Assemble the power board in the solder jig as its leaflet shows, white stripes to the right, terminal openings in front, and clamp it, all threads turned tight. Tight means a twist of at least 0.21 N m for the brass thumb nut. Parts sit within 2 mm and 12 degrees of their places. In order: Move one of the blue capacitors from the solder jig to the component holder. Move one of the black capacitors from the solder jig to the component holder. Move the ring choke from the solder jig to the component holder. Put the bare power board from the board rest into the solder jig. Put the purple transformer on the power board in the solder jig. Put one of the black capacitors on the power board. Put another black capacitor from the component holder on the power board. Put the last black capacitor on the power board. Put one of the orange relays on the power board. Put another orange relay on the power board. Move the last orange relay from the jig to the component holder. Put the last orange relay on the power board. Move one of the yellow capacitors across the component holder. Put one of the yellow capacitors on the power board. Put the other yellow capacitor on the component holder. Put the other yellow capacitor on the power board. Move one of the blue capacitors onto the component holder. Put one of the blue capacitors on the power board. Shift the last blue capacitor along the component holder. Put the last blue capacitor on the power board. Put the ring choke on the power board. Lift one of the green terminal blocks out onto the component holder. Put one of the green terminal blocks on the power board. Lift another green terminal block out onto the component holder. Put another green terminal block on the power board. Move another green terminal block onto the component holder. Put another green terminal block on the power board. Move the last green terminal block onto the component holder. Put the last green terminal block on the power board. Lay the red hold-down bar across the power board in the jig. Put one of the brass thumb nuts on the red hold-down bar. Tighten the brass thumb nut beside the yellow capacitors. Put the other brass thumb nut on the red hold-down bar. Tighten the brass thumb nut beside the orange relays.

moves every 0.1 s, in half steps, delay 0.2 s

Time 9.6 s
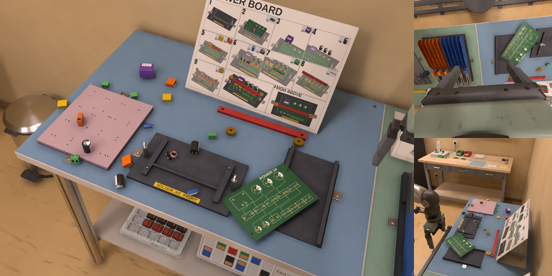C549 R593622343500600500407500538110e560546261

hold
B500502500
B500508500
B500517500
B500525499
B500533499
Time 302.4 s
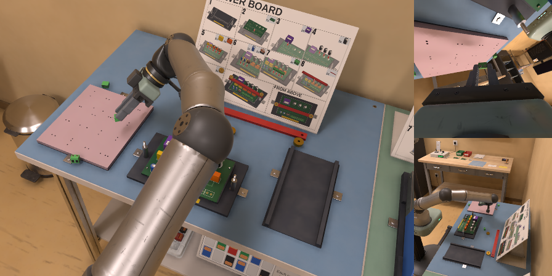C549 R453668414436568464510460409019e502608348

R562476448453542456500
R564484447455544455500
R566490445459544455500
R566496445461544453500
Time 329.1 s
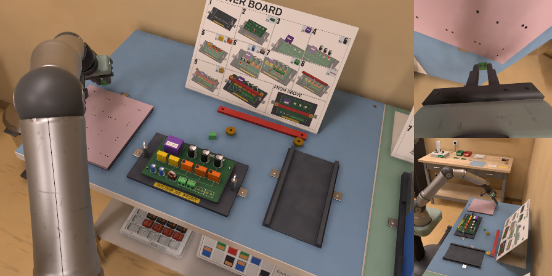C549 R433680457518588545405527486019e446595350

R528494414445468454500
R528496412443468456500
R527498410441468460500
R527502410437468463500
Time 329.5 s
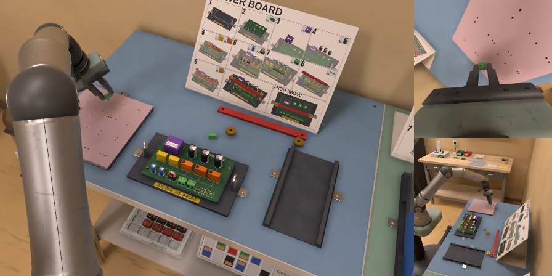C549 R439678438542590516426544449019e443594349

R528506414434470467500
R526508422434474471500
R521510429438476473500
R516514447445480480500e492530525
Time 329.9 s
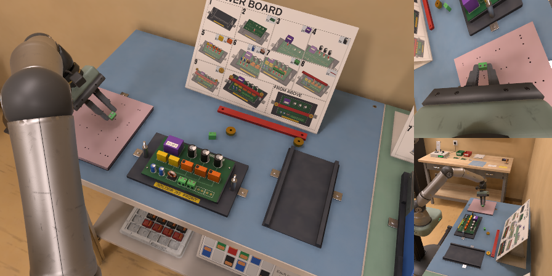C549 R444678422560580491448530420019e441595350

R511516465455486485500
R507514484471492490500
R500512494486496495500
hold
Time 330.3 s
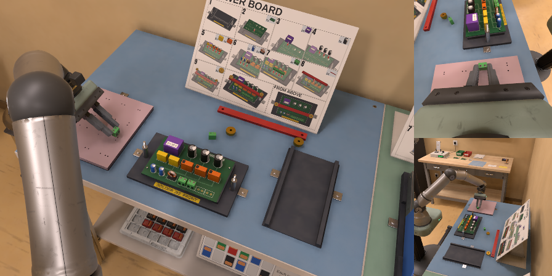C549 R447682411573562472463502407019e439602356

hold
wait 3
R500502498
R500504498500502500500
R500504500
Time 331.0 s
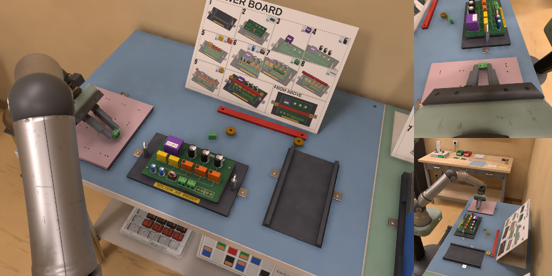C549 R447682411573561471463500407019e438603357

R502504500
R502506500
R500506500
hold
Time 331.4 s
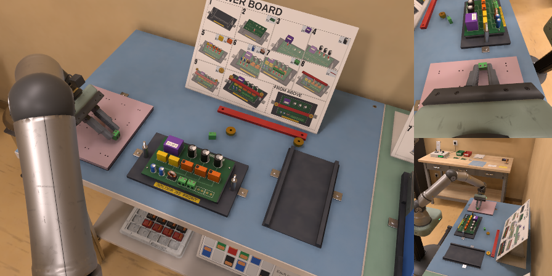C549 R447683411573561470462500407019e438604357

hold
hold
R500502500
R500504500
R500504500
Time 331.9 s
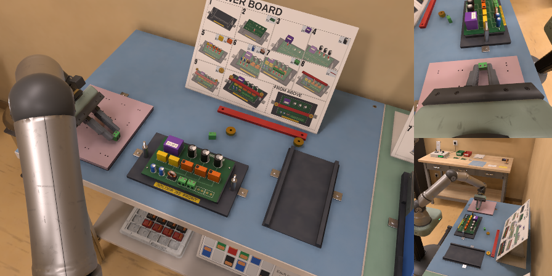C549 R447684411573561470462500407019e438604357

R500502500
R500502500
R500502500500500500510
R500502500500500502509
hold
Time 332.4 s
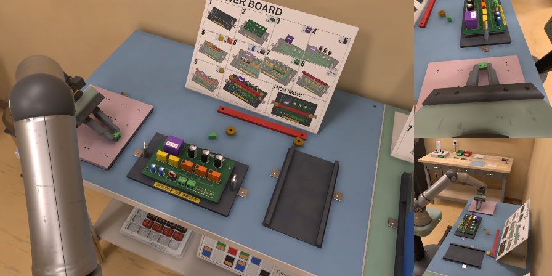C549 R447685411573561470462500407019e438604357

hold
hold
hold
R500494500
R500488500
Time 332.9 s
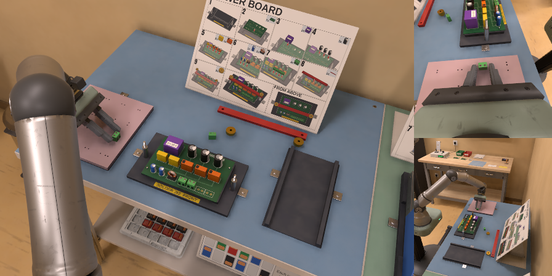C549 R447685411573562470462500407028e439604357

R500480500
R500472500504504500500
R500466500517522509500
R502466500531544516500
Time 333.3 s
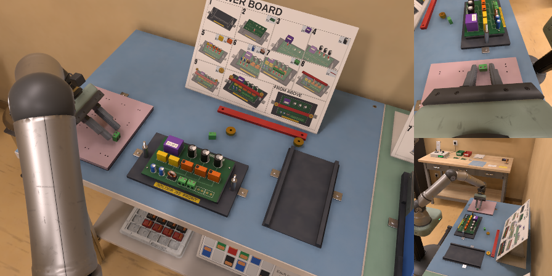C549 R447682411573562470462500408028e439603357

R504474500537558519500
R500482500535564521497
R500488500531568520500
R502494500525570520500
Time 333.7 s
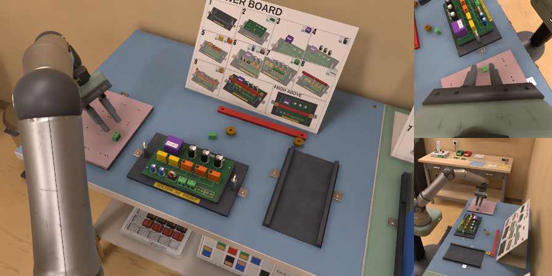C549 R447675411549579464427514433026e445596352

R502498500517574517500
R502500500509576517500
R500506500503574516500
R502508500499572514500
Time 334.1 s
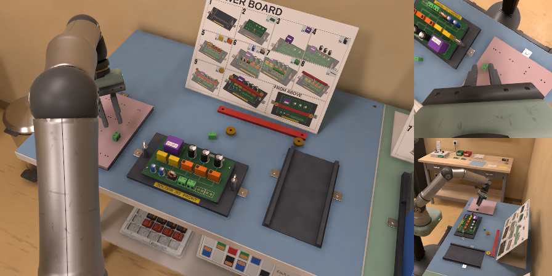C549 R448674411515589457402509485025e453595351

R502512500493562512500
R502516500491550509500
R500516500494530506500
R500512498498512504500
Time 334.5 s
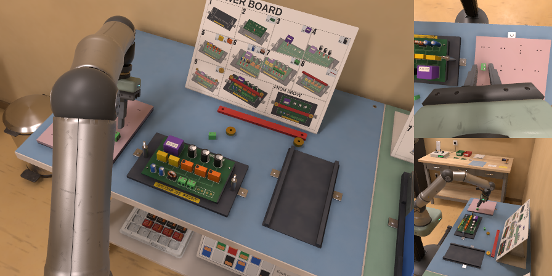C549 R448677411486588454405501532025e459596352

R498506500500504502500
R500502500
hold
hold
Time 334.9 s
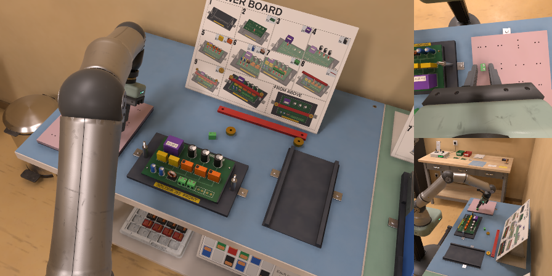C549 R448678411481587454407500537025e460597353

hold
R500508500498498500500
R502516500
R500526500500498500500
R500530498
R500524500
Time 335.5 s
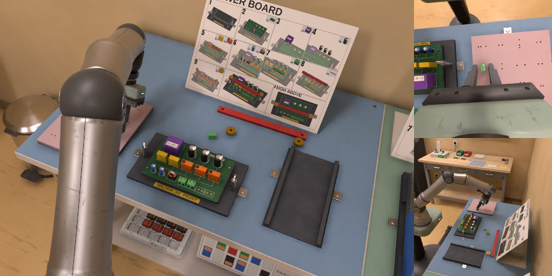C549 R448681411482587453407500537025e460598354

R502512500
R500504500
hold
R500500500500500500475
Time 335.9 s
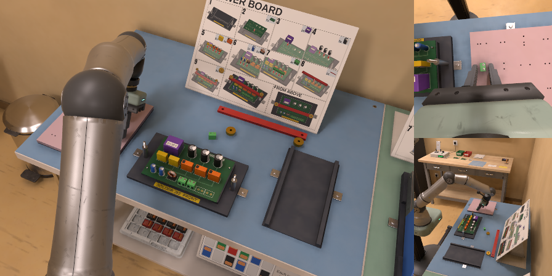C549 R448685411482587453407500536025e461599355

hold
hold
hold
hold
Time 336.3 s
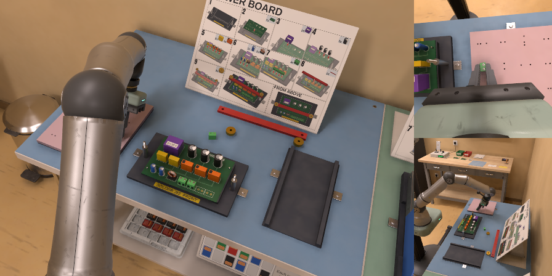C549 R448685411482587453407500536012e461599355

hold
R500496500
R500488500
R502480498500504498500
R504474496502508496500
R511464493504514496500
R519458487504522494500
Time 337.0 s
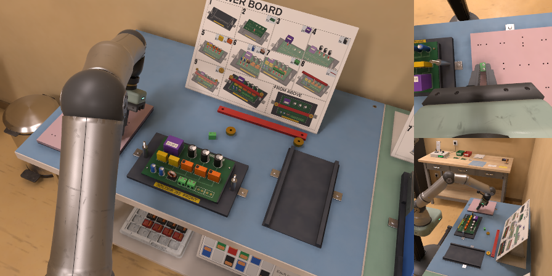C549 R448682411482587454408501538012e460597353

R536452477507534492500
R553452464509546491500
R570456451511554491500
R582466444509560493500
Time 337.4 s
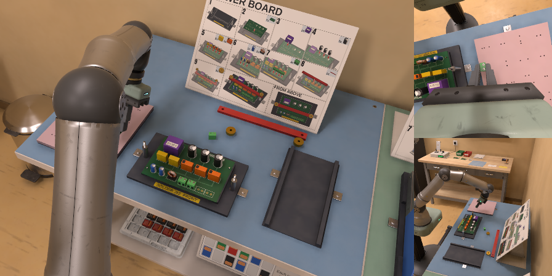C549 R454672407478590463418503557012e463587341

R589474436508562497500
R591484436506564498500
R593494435504564502500
R593502437504564504500
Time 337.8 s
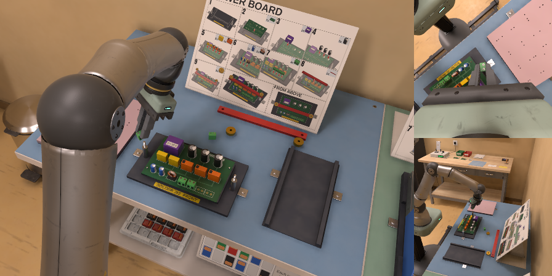C549 R470666395470593479447502585012e466578326

R591510438503562508500
R582520442501560510500
R572528451499554512500
R557532460499546512500
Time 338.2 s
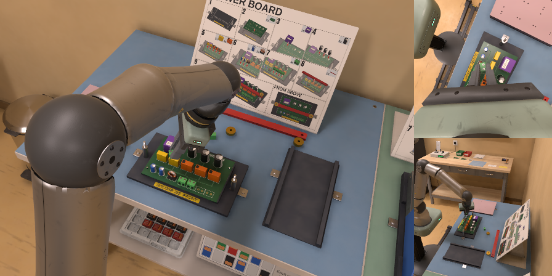C549 R493667380460591502500497600012e470573312

R538538473499538512500
R521540485499530510500
R510536495500516504500
R502530498
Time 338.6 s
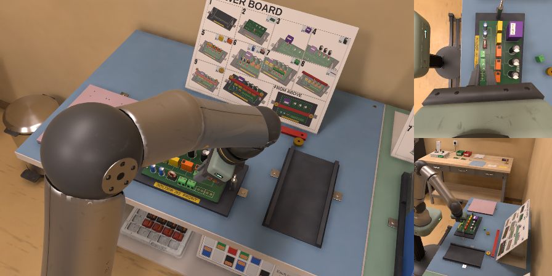C549 R504674372454587516533500594012e475574312

R500522500500500500500
R500514500
hold
hold
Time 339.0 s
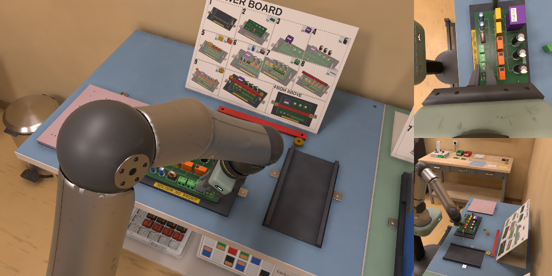C549 R505680372454587518537500593012e476575314

hold
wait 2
R500502500495500486500
R502504500490502473500
R500504498493502479500
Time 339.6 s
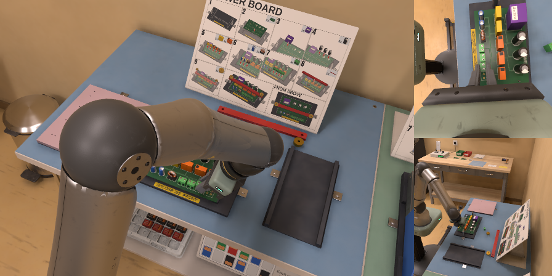C549 R505681371455588518537500593012e476575314

R502504500496500494500
hold
R500504500
R500506500
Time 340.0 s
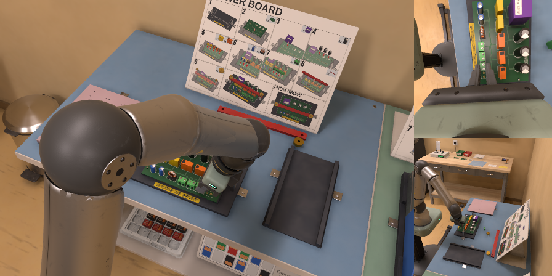C549 R505681371465593513538501593012e473574312

R500508500
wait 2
R500504500
R500500498
hold
R502502498
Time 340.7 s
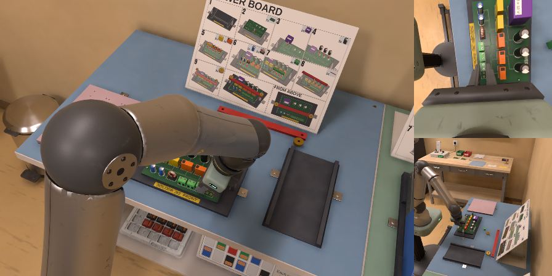C549 R505681371465593514538500593012e473574312

R502504500
R502508500
hold
R500508500500500498500
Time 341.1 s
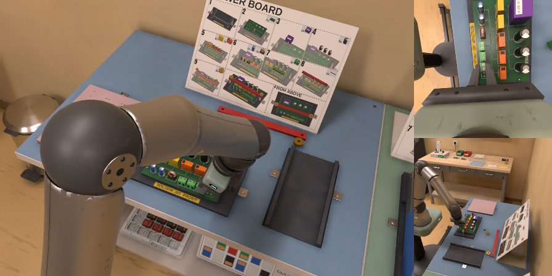C549 R505681371465593514537500593012e473574312

hold
hold
R500504502
R498500504
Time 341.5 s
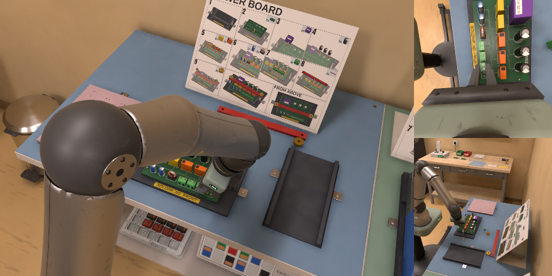C549 R505681371465593514537500593012e473574312

hold
R498502502
R500504502
R500508502
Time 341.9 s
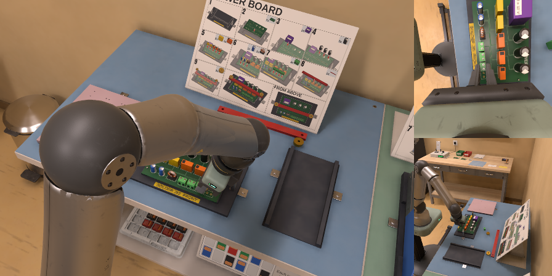C549 R505681371466593514538500593012e472574312

hold
hold
R500506500
R500502500
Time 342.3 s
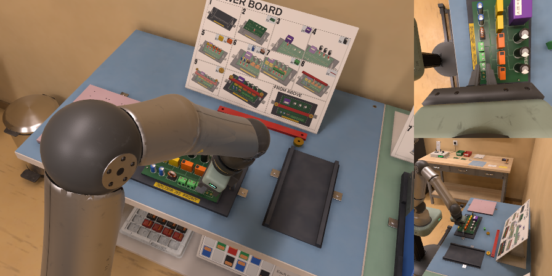C549 R505681371465593514537500593012e473574312

R500500500
R500498498
hold
R500498500
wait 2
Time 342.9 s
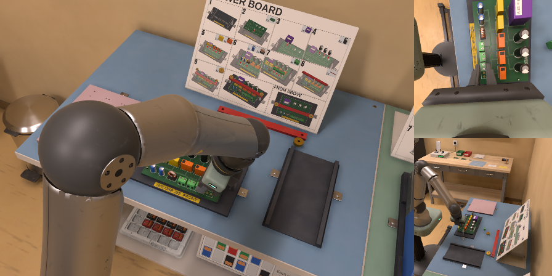C549 R505681371466593514537500593012e472573312

hold
R500500500501502514500
R500500502500504526500
R502502502501502518500
hold
R498502498
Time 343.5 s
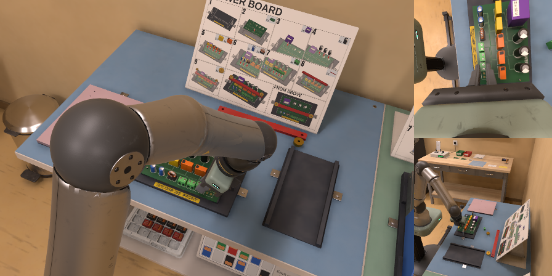C549 R505681372456588514539504592012e476575315

R500504500
R500504500
R500506500
hold
